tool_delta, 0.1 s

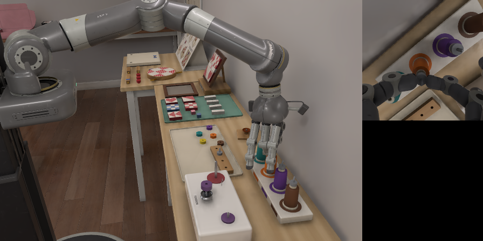R 254 525 810, 10 99 -10, -57 -2 -82, 11, tips 0 -20 158, 30 99 174, 0 14 160, -30 99 175. Base. Camera 1485, -2 46 89, 100 4 0

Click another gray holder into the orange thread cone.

R499500510500500500489t500521487i500496502m500468477r500496501 B500500500
